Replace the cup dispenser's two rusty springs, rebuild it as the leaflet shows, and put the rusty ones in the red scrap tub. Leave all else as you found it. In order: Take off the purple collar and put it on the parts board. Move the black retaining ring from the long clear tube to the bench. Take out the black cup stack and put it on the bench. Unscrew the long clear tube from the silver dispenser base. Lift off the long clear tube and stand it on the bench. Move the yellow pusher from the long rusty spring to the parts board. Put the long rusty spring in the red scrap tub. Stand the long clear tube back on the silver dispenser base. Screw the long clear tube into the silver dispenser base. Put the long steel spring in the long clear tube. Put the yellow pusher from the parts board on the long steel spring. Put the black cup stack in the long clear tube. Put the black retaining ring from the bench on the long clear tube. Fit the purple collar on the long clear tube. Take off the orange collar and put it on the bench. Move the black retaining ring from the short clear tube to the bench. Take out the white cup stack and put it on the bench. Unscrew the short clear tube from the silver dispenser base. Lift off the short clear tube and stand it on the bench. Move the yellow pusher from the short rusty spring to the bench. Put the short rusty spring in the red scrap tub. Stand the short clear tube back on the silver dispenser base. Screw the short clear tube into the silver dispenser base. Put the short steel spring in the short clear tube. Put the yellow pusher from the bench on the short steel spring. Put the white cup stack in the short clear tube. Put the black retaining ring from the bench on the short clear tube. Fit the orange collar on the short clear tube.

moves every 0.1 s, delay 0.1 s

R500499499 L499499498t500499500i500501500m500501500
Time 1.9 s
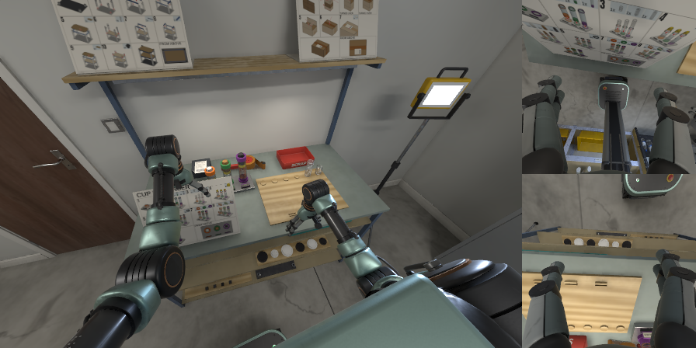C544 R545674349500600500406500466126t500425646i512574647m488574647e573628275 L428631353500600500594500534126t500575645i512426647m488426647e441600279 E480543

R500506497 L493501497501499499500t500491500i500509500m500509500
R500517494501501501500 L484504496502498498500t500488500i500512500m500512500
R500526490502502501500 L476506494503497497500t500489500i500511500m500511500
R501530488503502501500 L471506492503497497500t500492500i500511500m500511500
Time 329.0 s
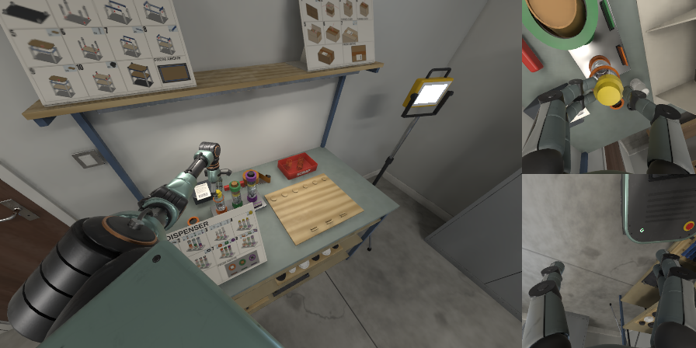C544 R556765193512599509421504562126t500425646i512574647m488574647e535630173 L443668393500598483499483402035t500527645i512475646m488475647e428605325 E535543

L501502498501500500500
L501505498
L500505498
L500502500
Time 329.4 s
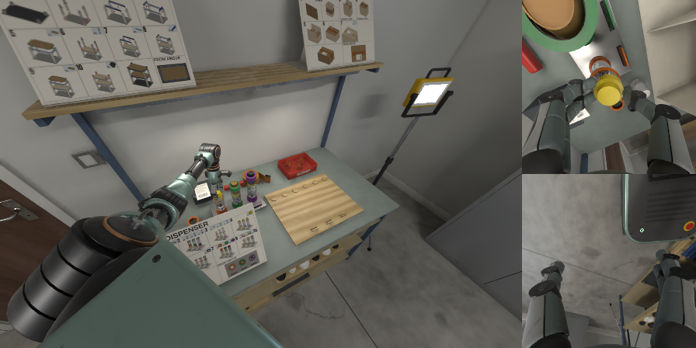C544 R556765193512599509421504562126t500425646i512574647m488574647e535630173 L443670393500599483499483401035t500527645i512475646m488475647e428605325 E535543

L500500502
L500499504501500500500
L500499502505500500500
L500499499508500500500
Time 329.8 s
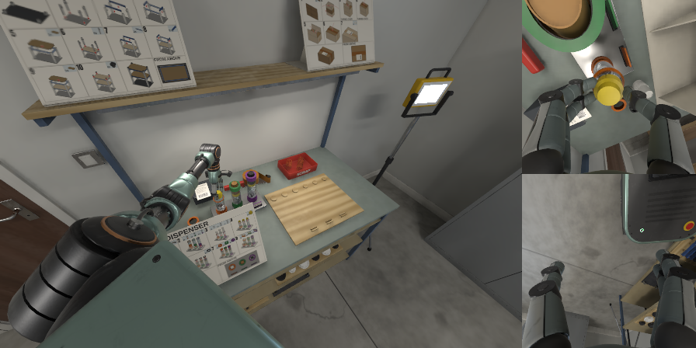C544 R556765193512599509421504562126t500425646i512574647m488574647e535630173 L443671394500599484499484401035t500528645i512476646m488476647e429605326 E535543

L499500498509500500500
L500500497509500500500
L501500497508500500500
L501500496507500499500
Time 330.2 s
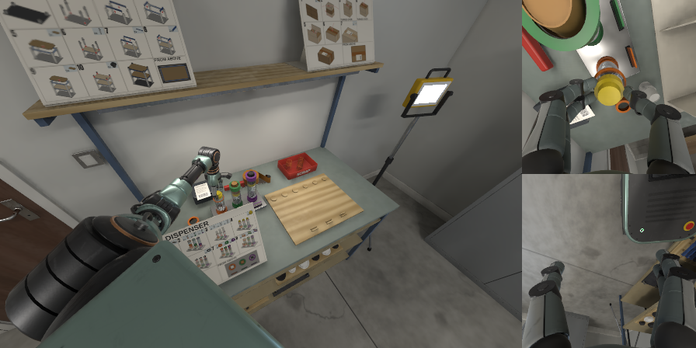C544 R556765193512599509421504562126t500425646i512574647m488574647e535630173 L443671394499600497499497400035t500528645i512476646m488476647e422608321 E535543

L501500497
hold
hold
hold
hold
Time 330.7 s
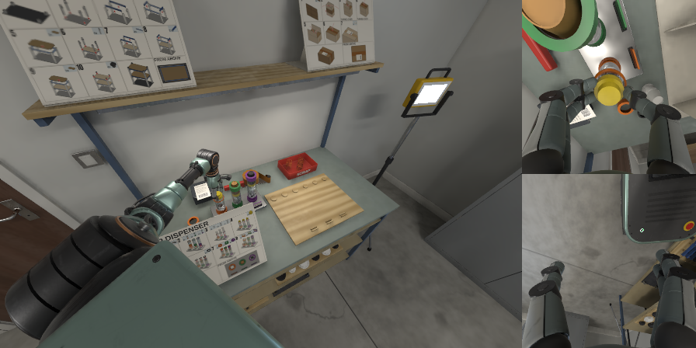C544 R556765193512599509421504562126t500425646i512574647m488574647e535630173 L443671393500600501499501400035t500528645i512476646m488476647e418608317 E535543

L500499498
hold
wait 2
L500499498500501501500t500493498i500505499m500505499
L500498498500502501500t500501500i500501500m500501500
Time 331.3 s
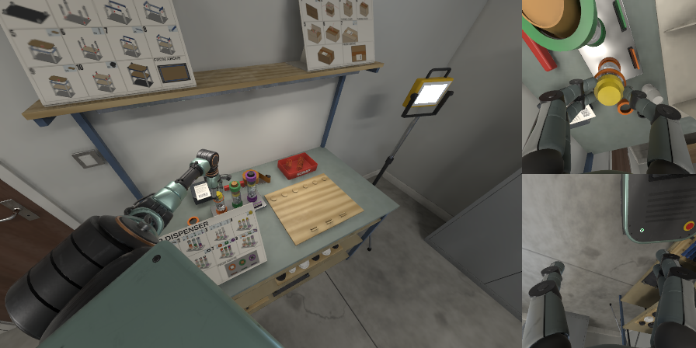C544 R556765193512599509421504562126t500425646i512574647m488574647e535630173 L443672393500600501499501400035t500528645i512476647m488476647e418608317 E535543

L500498499500503500500t500502500i500499500m500499500
L500497499500503500500t500502500i500497500m500497500
L500491498500503500500t500503500i500496500m500496500
L498483495501503500500t500507500i500491500m500491500
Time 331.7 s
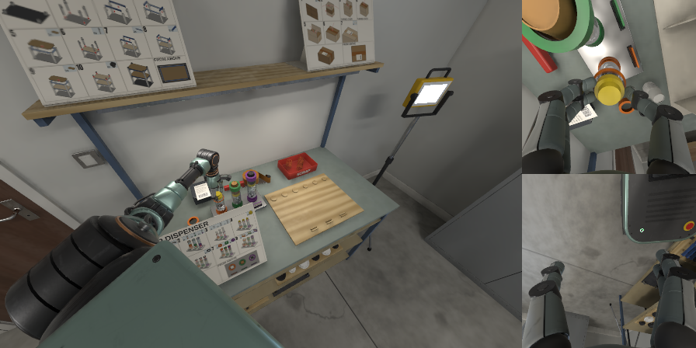C544 R556765193512599509421504562126t500425646i512574647m488574647e535630173 L443671393500600501495501400040t500531646i512474647m488473647e418608317 E535543

L492481484500507500500t500515500i500484500m500484500
L487485473500511500500t500514500i500484500m500484500
L482496463500512500500t500509500
L479508457499512500500
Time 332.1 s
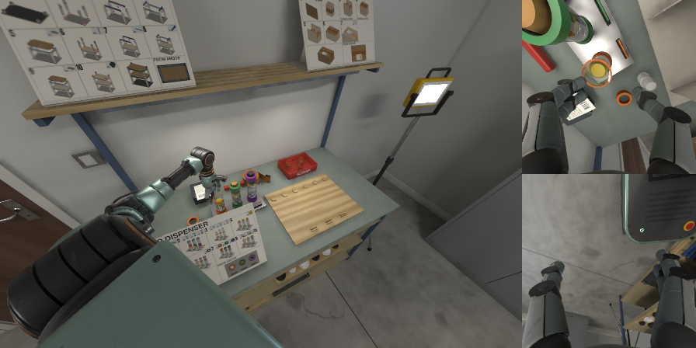C544 R556765193512599509421504562126t500425646i512574647m488574647e535630173 L439665386500600502483502401069t500545646i512458647m488458647e407603314 E535543

L479520454499511499500
L479529455499509499500
L481532462499507499500
L484531469499505500500
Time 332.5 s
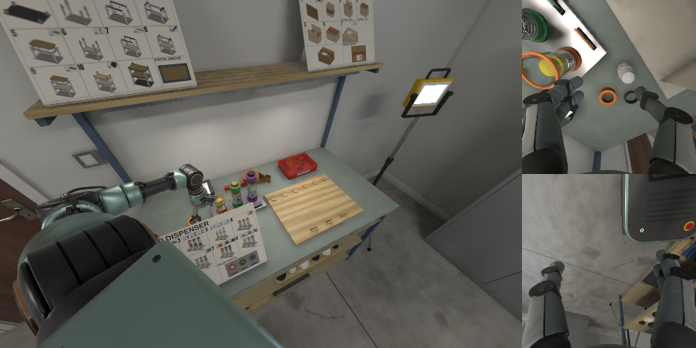C544 R556765193512599509421504562126t500425646i512574647m488574647e536630174 L430675368500600501469501405074t500546646i512455647m488455647e389587307 E535543

L488525477i500499500
L492518484500501500500
L496508492
L499502496
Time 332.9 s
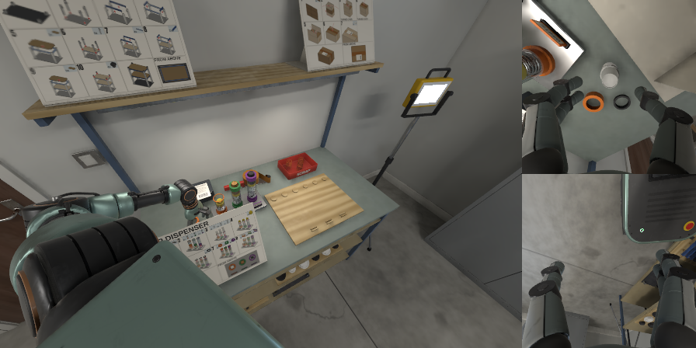C544 R556765193512599509421504562126t500425646i512574647m488574647e535630173 L425685359500600501465501406074t500546646i512455647m488455647e386586303 E535543

hold
hold
L501510500t500498500i500502500m500502500
L501520500t500489500i500511500m500510500
L501524499499500500500t500488500i500512500m500511500
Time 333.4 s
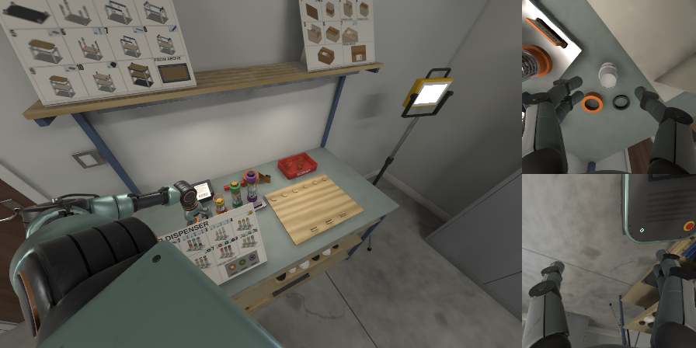C544 R556765193512599509421504562126t500425646i512574647m488574647e535630173 L424686359500600501465501406074t500546646i512455647m488455647e386589301 E535543

L500521499t500489500i500512500m500512500
L501515499t500488500i500512500m500512500
L501508499t500488500i500513500m500513500
Lt500487500i500513500m500513500
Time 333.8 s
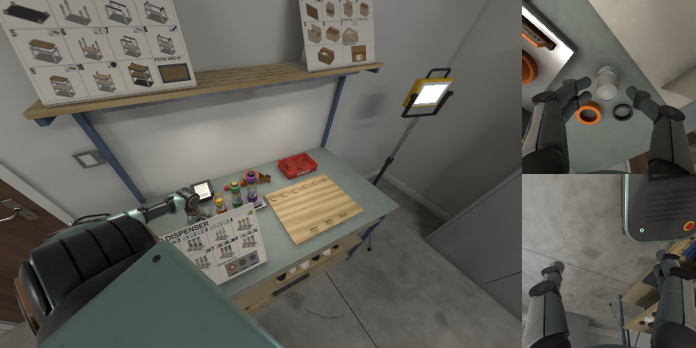C544 R556765193512599509421504562126t500425646i512574647m488574647e535630173 L425696359500600499465499406046t500532646i512469647m488469647e392601296 E535543

Lt500488500i500513500m500513500
Lt500496499i500504499m500504499
Lt500494497i500504498m500505498
Lt500491496i500505497m500506497
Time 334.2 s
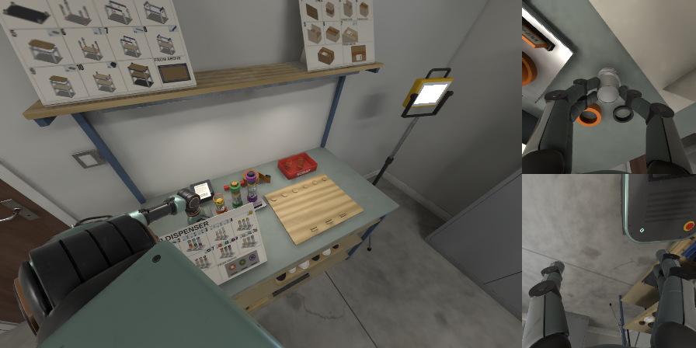C544 R556765193512599509421504562126t500425646i512574647m488574647e535630173 L425696359500600500465500406025t500522647i512480648m488479648e392602296 E535543

hold
L501498500t500490497i500507498m500508497
L501490500
L502480501m500508498
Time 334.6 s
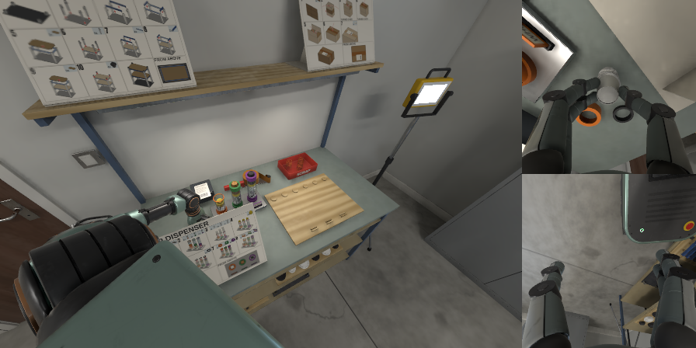C544 R556765193512599509421504562126t500425646i512574647m488574647e535630173 L425696359500600500465500406025t500521645i512480646m488479647e392602296 E535543

L505467504
L509456510
L514449517
L517447522501500499500
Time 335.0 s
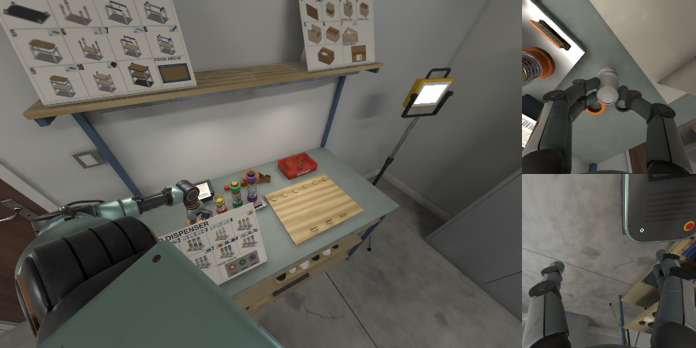C544 R556765193512599509421504562126t500425646i512574647m488574647e536630173 L427684361500600500465500406024t500521645i512480646m488479647e388589302 E535543

L520448528502500499500
L521452532503500499500
L521458536506500497500
L519465540508500497500
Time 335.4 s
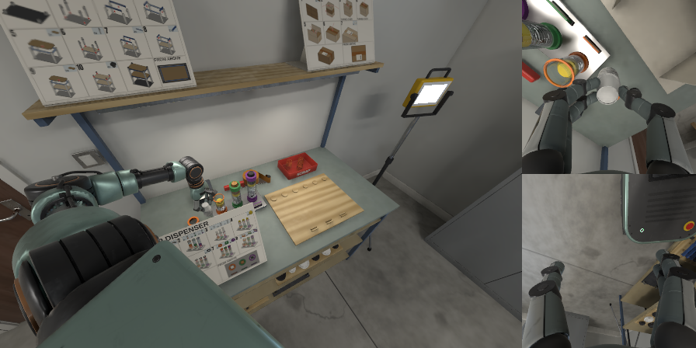C544 R556765193512599509421504562126t500425646i512574647m488574647e535630173 L434662373501600503465503406024t500521645i512480646m488479647e388578311 E535543

L516480538508500497500
L514496532508500497500
L508509520
L503513508
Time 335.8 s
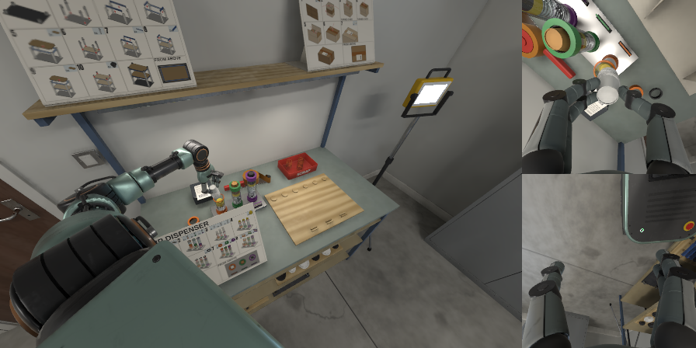C544 R556765193512599509421504562126t500425646i512574647m488574647e535630173 L441653389506599513466515407024t500521645i512480646m488479647e396590314 E535543

L501509501
hold
L500499498501500500500
hold
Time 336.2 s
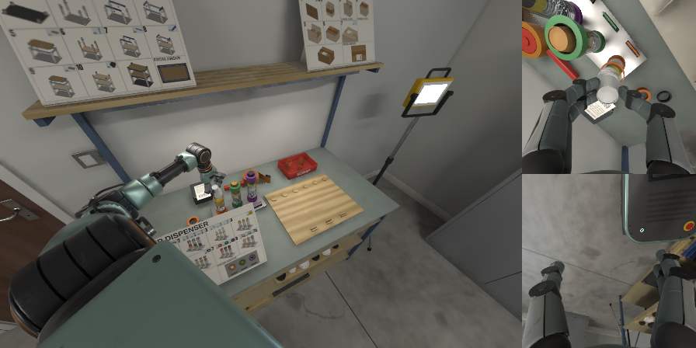C544 R556765193512599509421504562126t500425646i512574647m488574647e535630173 L442657391506599515465516408024t500521645i512480646m488479647e400596313 E535543

hold
L501502498501499501500
L501504498502499501500
L501504497
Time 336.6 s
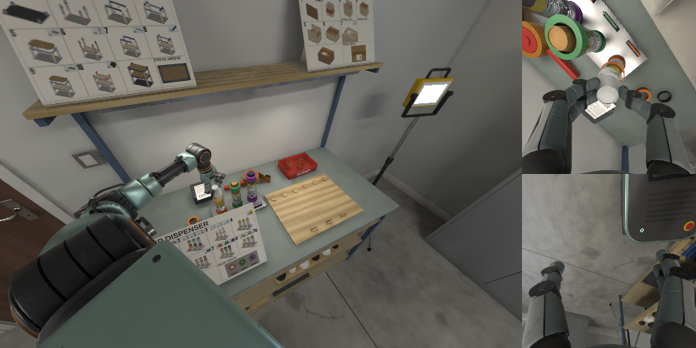C544 R556765193512599509421504562126t500425646i512574647m488574647e535630173 L442658391506599516466517408024t500521645i512480646m488479647e399596313 E535543

L500503497
L500501495
L499500494
L498499497497500502500
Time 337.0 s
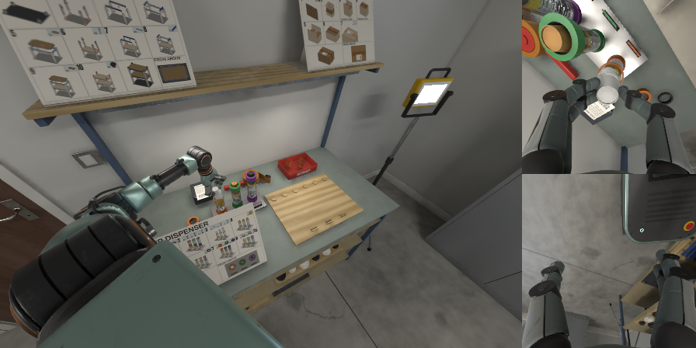C544 R556765193512599509421504562126t500425646i512574647m488574647e535630173 L442660391505598517466518408024t500521645i512480646m488479647e399596312 E535543

L500499501493500503500
L503499505492500503500
L504500505492500503500
L503501504493500503500
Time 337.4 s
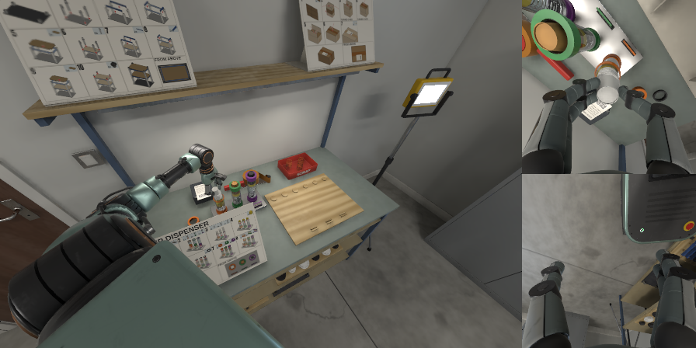C544 R556765193512599509421504562126t500425646i512574647m488574647e535630173 L442660391502600510466510407024t500521645i512480646m488479647e405600315 E535543

L503501503494500502500
L502500502
hold
L500499498500500501500
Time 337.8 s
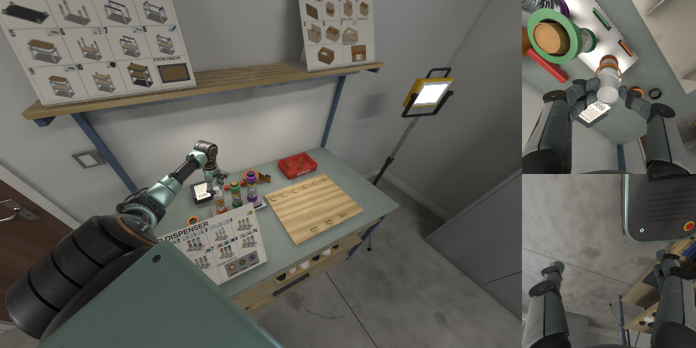C544 R556765193512599509421504562126t500425646i512574647m488574647e535630173 L443661393500600501466501406024t500521645i512480646m488479647e413604318 E535543

hold
hold
L500504499
L500510499
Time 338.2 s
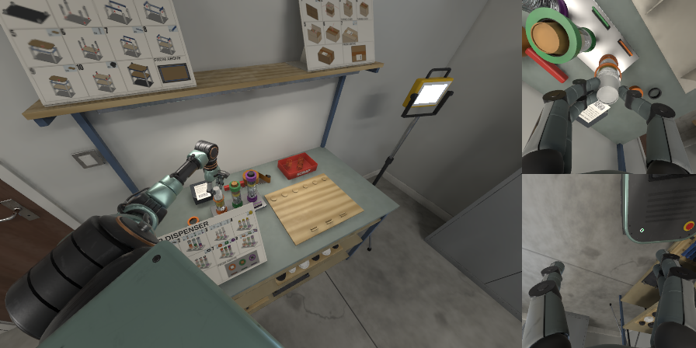C544 R556765193512599509421504562126t500425646i512574647m488574647e535630173 L443661393499600501465500406024t500521645i512480646m488479647e414605318 E535543

L500516499
L501518499
L501515499
L500510499
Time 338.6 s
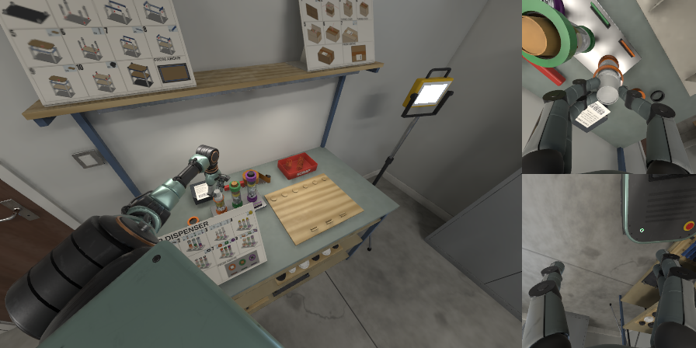C544 R556765193512599509421504562126t500425646i512574647m488574647e535630173 L443667393499600501466500406024t500521645i512480646m488479647e417607318 E535543

L500505499
L500501498
hold
hold
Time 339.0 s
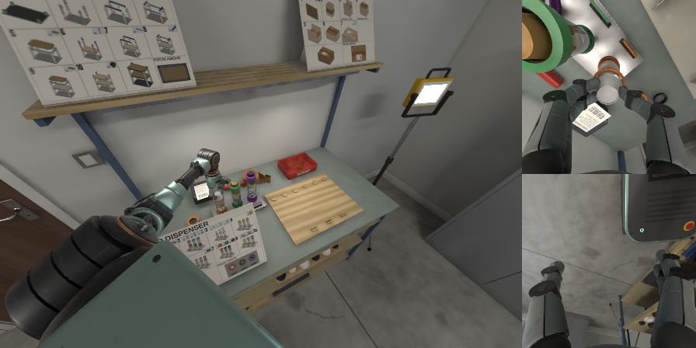C544 R556765193512599509421504562126t500425646i512574647m488574647e535630173 L443671393499600501466500406024t500521645i512480646m488479647e418608317 E535543

L500498499500501500500t500493498i500505499m500506498
L500498499500502500500t500498499i500502499m500502499
L501499499500503500500t500501500i500499500m500499500
L501497498500503500500t500502500i500498500m500498500
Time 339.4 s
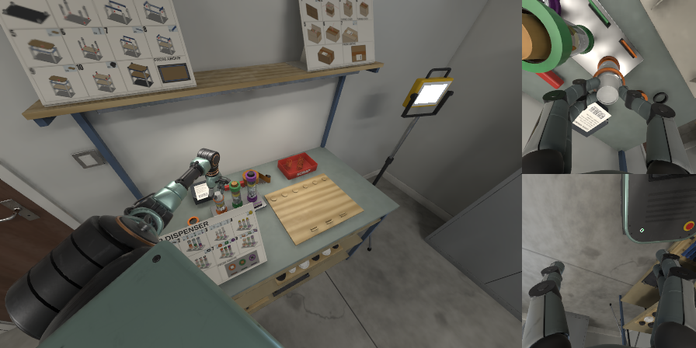C544 R556765193512599509421504562126t500425646i512574647m488574647e535630173 L443671393499600501464500407025t500521645i512480647m488478647e418608317 E535543

L500490498t500503500i500497500m500497500
L499483498t500504500i500496500m500496500
L497475497500502500500t500511500i500488500m500489500
L493472494500505500500t500515500i500484500m500485500
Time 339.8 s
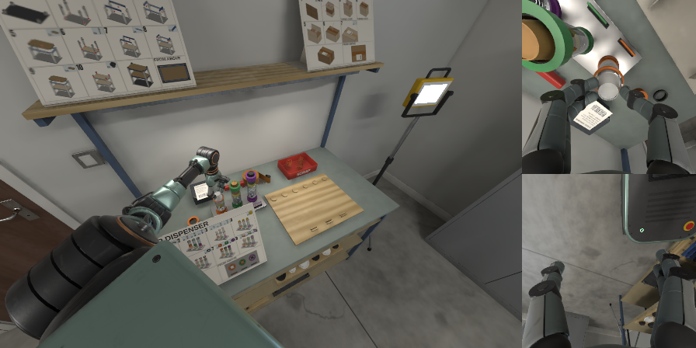C544 R556765193512599509421504562126t500425646i512574647m488574647e535630173 L443667393499600501462500408032t500525646i512477647m488475647e416607317 E535543

L483480487500512500500
L472493479499518500500
L464507473499522499500t500503500
L462519469499523499500m500499500
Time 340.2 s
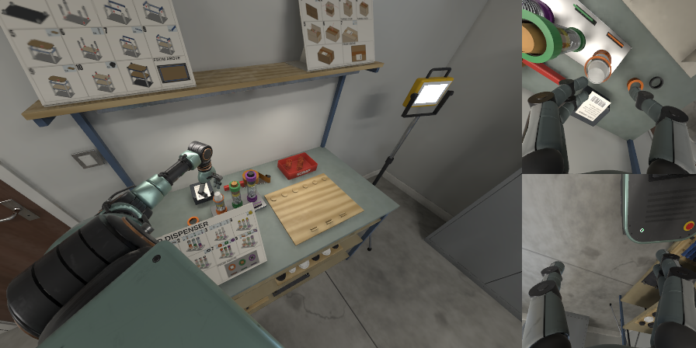C544 R556765193512599509421504562126t500425646i512574647m488574647e535630173 L435660388498600501447500415060t500539646i512462647m488462647e403598315 E535543

L463527469499522499500
L466532470499520499500
L468535472500517500500
L469538472500515500500
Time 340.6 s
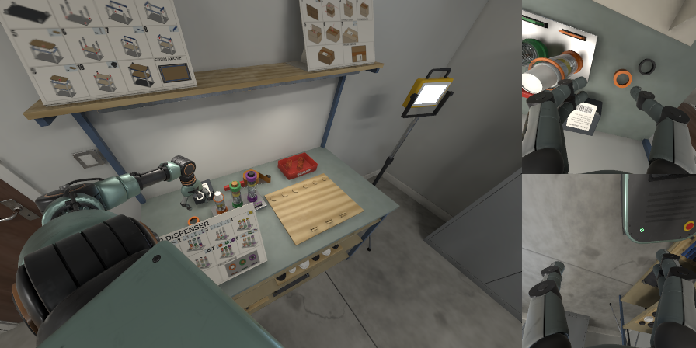C544 R556765193512599509421504562126t500425646i512574647m488574647e536630173 L420671376500600500423500436062t500540646i512461647m488461647e389583310 E535543

L470539473500514500500
L472540473500512500500
L474538474500509500500
L478532478500506500500
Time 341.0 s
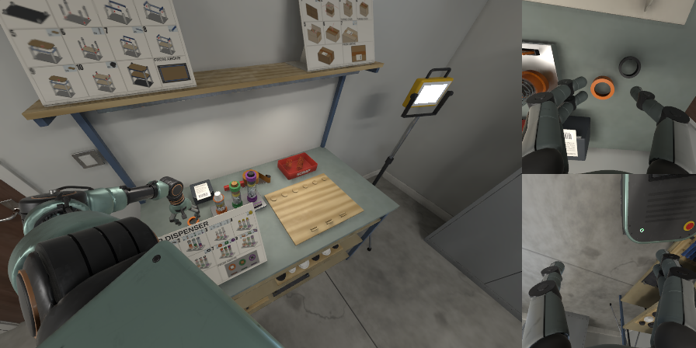C544 R556765193512599509421504562126t500425646i512574647m488574647e535630173 L407688365500600500411500454062t500540646i512461647m488461647e385584303 E535543

L484522484
L490513490
L495506494
hold
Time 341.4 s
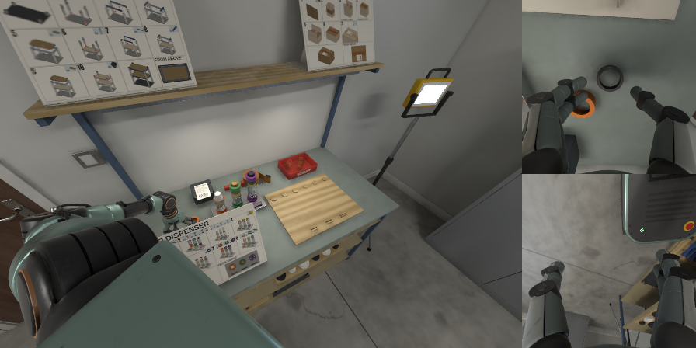C544 R556765193512599509421504562126t500425646i512574647m488574647e536630173 L399699358500600500409500459062t500540646i512461647m488461647e386590298 E535543

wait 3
L501498500
hold
hold
L501499500
hold
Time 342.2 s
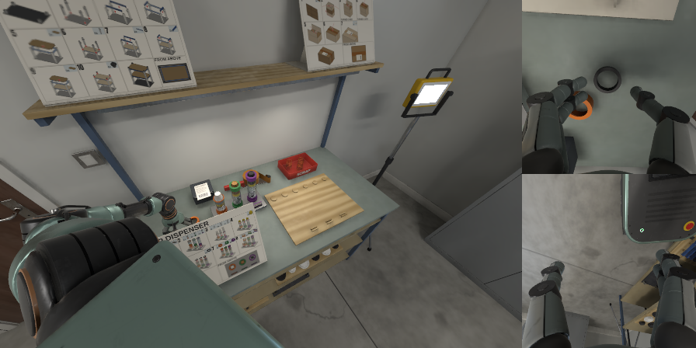C544 R556765193512599509421504562126t500425646i512574647m488574647e535630173 L399699357500600500409500458062t500540646i512461647m488461647e386590297 E535543

hold
L501508499
L502518499
L503521499
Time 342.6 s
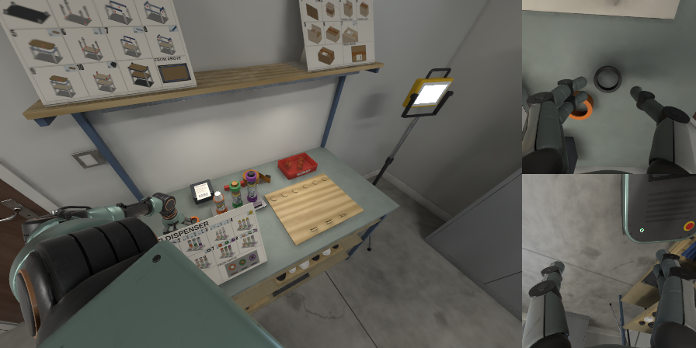C544 R556765193512599509421504562126t500425646i512574647m488574647e535630173 L399701358500600500409500459062t500540646i512461647m488461647e387593297 E535543

L502518499
L501511499
hold
L500499499
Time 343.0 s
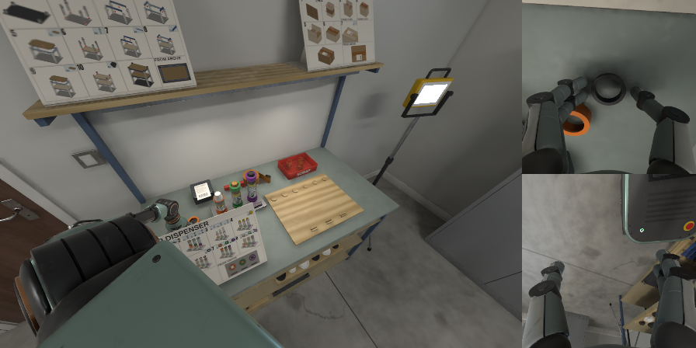C544 R556765193512599509421504562126t500425646i512574647m488574647e535630173 L399709357500600500409500458062t500540646i512461647m488461647e392602295 E535543

hold
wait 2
Lt500492500i500508500m500509500
Lt500488500i500512500m500512500
Lt500488500i500512500m500512500
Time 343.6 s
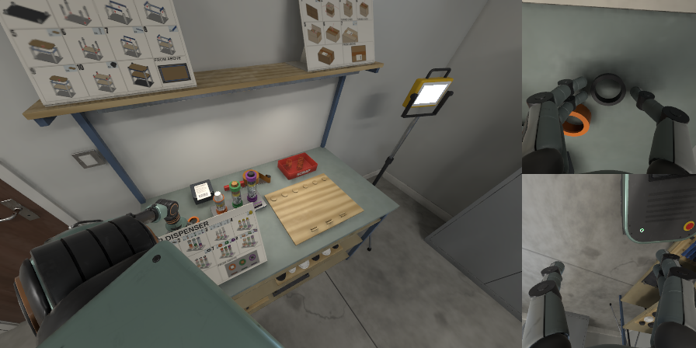C544 R556765193512599509421504562126t500425646i512574647m488574647e535630173 L399709357500600500409500458059t500538646i512462647m488462647e392602295 E535543

Lt500496500i500504500m500504500
Lt500496499i500502499m500503499
Lt500490497i500506498m500507498
Lt500485495i500510497m500511497
Lt500486496
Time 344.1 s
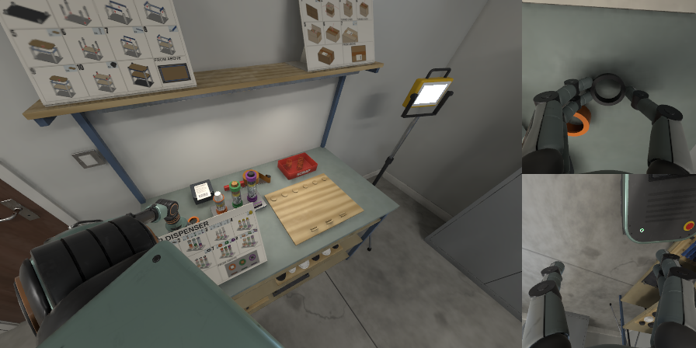C544 R556765193512599509421504562126t500425646i512574647m488574647e535630173 L399709357500600500409500458044t500531646i512470647m488469647e392602295 E535543

Lt500486496i500512497m500512497
hold
Li500512498
hold
hold
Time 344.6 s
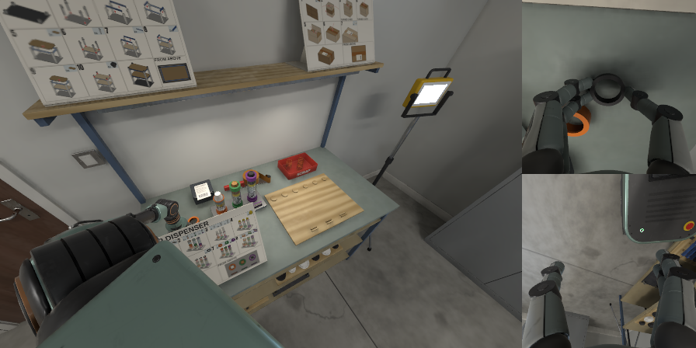C544 R556765193512599509421504562126t500425646i512574647m488574647e535630173 L399709357500600500409500458042t500530645i512470646m488470647e392602295 E535543

L501491500500501500500
L502482501500502500500
L506471505500506501500
L512463510500510502500
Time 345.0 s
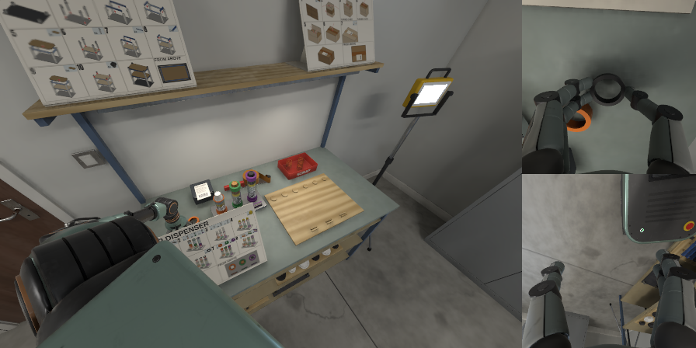C544 R556765193512599509421504562126t500425646i512574647m488574647e535630173 L400705358500600500408500460042t500530645i512470646m488470647e390598295 E535543

L518457516500512503500
L523455520500513503500
L526454523500513502500
L528456524499512502500
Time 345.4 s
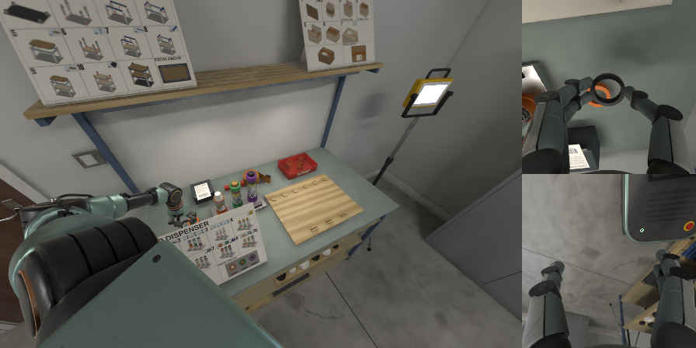C544 R556765193512599509421504562126t500425646i512574647m488574647e536630173 L406688364496600501403496475042t500530645i512470647m488470647e385584303 E535543

L530457525499512502500
L531460526499511502500
L534463527500511502500
L536468528500511503500
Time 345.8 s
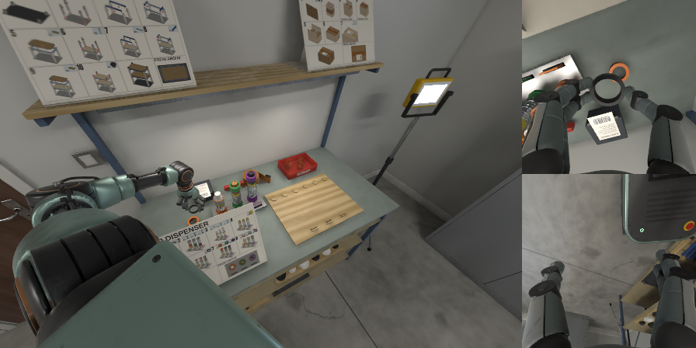C544 R556765193512599509421504562126t500425646i512574647m488574647e535630173 L418670375493600501400493493042t500530645i512470647m488470646e388582309 E535543

L538474529500510503500
L541480530499509502500
L537492526499507502500
L531503520500505502500
